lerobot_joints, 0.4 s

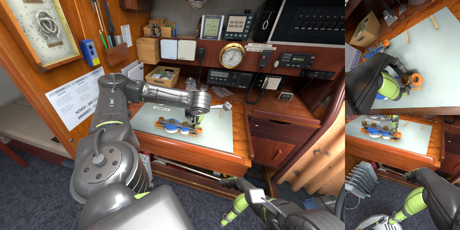R joints 24 -6 -44 120 -146 101 -144, 281 141 64, -42 30 -86, 73 67 -12, 96, tips 15 -12 123, 21 106 124, 4 106 125, -13 107 122, -28 104 102. L joints 97 81 -105 121 50 -89 100, 412 446 75, 0 1 -100, -52 -85 -1, 34, tips 15 -23 124, 24 -71 126, 6 -72 125, -10 -40 66, -22 -39 60. Torso joints 346. Base. Head 59 38. Camera 63 78 527, 40 67 -62, 86 -51 0
{"right_j1.pos": 24.5, "right_j2.pos": -6.4, "right_j3.pos": -44.4, "right_j4.pos": 119.5, "right_j5.pos": -145.8, "right_j6.pos": 100.8, "right_j7.pos": -144.1, "right_grip.pos": 100, "right_thumb_x.pos": 15.0, "right_thumb_y.pos": -12.0, "right_thumb_z.pos": 123.1, "right_index_x.pos": 21.1, "right_index_y.pos": 105.7, "right_index_z.pos": 124.2, "right_middle_x.pos": 4.0, "right_middle_y.pos": 106.3, "right_middle_z.pos": 125.3, "right_ring_x.pos": -12.5, "right_ring_y.pos": 106.7, "right_ring_z.pos": 121.6, "right_little_x.pos": -28.1, "right_little_y.pos": 104.4, "right_little_z.pos": 102.2, "left_j1.pos": 97.0, "left_j2.pos": 81.4, "left_j3.pos": -104.5, "left_j4.pos": 120.7, "left_j5.pos": 49.8, "left_j6.pos": -89.2, "left_j7.pos": 100.5, "left_grip.pos": 35, "left_thumb_x.pos": 15.1, "left_thumb_y.pos": -22.6, "left_thumb_z.pos": 124.1, "left_index_x.pos": 24.0, "left_index_y.pos": -70.8, "left_index_z.pos": 125.5, "left_middle_x.pos": 6.5, "left_middle_y.pos": -71.5, "left_middle_z.pos": 125.1, "left_ring_x.pos": -9.6, "left_ring_y.pos": -39.7, "left_ring_z.pos": 66.0, "left_little_x.pos": -21.5, "left_little_y.pos": -39.0, "left_little_z.pos": 59.5, "t1.pos": 346.1, "forward.pos": 0.0, "left.pos": 0.0, "turn_left.pos": 0.0, "pan.pos": 59.4, "tilt.pos": 38.5}

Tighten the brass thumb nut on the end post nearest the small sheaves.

{"right_j1.pos": 24.5, "right_j2.pos": -6.4, "right_j3.pos": -44.4, "right_j4.pos": 119.5, "right_j5.pos": -145.8, "right_j6.pos": 100.8, "right_j7.pos": -144.1, "right_grip.pos": 100, "right_thumb_x.pos": 14.9, "right_thumb_y.pos": -12.0, "right_thumb_z.pos": 123.1, "right_index_x.pos": 21.1, "right_index_y.pos": 105.6, "right_index_z.pos": 124.2, "right_middle_x.pos": 3.9, "right_middle_y.pos": 106.3, "right_middle_z.pos": 125.3, "right_ring_x.pos": -12.6, "right_ring_y.pos": 106.7, "right_ring_z.pos": 121.6, "right_little_x.pos": -28.2, "right_little_y.pos": 104.3, "right_little_z.pos": 102.2, "left_j1.pos": 94.8, "left_j2.pos": 74.5, "left_j3.pos": -103.3, "left_j4.pos": 116.2, "left_j5.pos": 53.7, "left_j6.pos": -100.0, "left_j7.pos": 116.9, "left_grip.pos": 23, "left_thumb_x.pos": 14.6, "left_thumb_y.pos": -28.0, "left_thumb_z.pos": 124.6, "left_index_x.pos": 23.2, "left_index_y.pos": -65.1, "left_index_z.pos": 125.2, "left_middle_x.pos": 6.4, "left_middle_y.pos": -66.5, "left_middle_z.pos": 124.7, "left_ring_x.pos": -9.6, "left_ring_y.pos": -40.2, "left_ring_z.pos": 65.1, "left_little_x.pos": -21.5, "left_little_y.pos": -39.1, "left_little_z.pos": 60.0, "t1.pos": 346.1, "forward.pos": 0.0, "left.pos": 0.0, "turn_left.pos": 0.0, "pan.pos": 59.4, "tilt.pos": 38.5}
